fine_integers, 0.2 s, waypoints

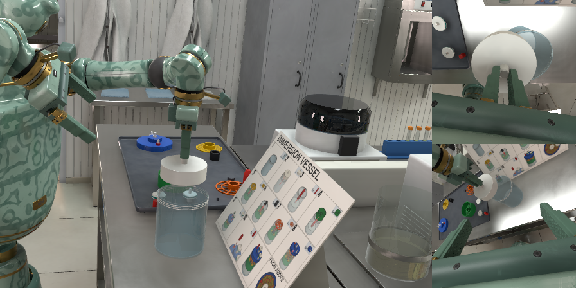R 419 -226 1240, 48 58 -66, 44 -81 -40, 110. L 532 31 1107, -1 2 -100, 27 -96 -2, 14. Base. Camera 900 -1082 1522, -24 92 -31, 96 28 9
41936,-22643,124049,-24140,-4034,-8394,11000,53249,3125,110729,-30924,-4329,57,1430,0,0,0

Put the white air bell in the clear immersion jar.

41914,-22637,124066,-24127,-4042,-8403,11000,54770,-567,110489,-30981,-4341,-138,27,-5,2,3
